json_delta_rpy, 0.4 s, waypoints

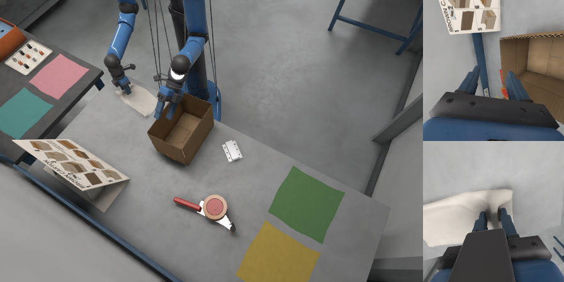R 366 -119 17, 4 0 -100, -18 -98 0, 33. L 505 318 293, 76 0 -65, -62 26 -74, 58. Base. Camera 864 823 1239, -34 -26 -90, -52 85 -5

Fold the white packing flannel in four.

{"right": {"position": {"x": 0.0, "y": -2.4, "z": 0.1}, "rotation": {"roll": -0.1, "pitch": 0.0, "yaw": 0.0}, "grip": 0.41}, "left": {"position": {"x": -0.1, "y": -0.1, "z": 0.1}}, "base": {"forward": 0.1, "left": -0.2, "turn_left": 0.0}}
